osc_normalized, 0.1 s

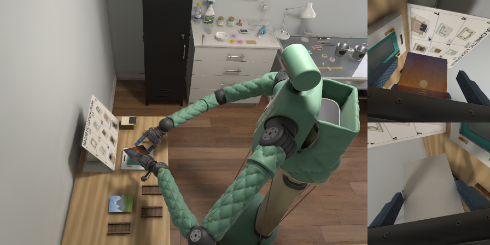R 777 249 172, 41 85 -33, -38 -17 -91, 99. L 785 311 160, 90 -29 -33, 38 15 91, 110. Camera 264 1205 1609, 18 -65 -74, -94 -34 7

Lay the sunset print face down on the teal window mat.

[-0.008, -0.009, -0.018, -0.078, -0.049, 0.018, -0.71, -0.012, 0.032, 0.022, 0.041, -0.032, -0.045, -1.00]
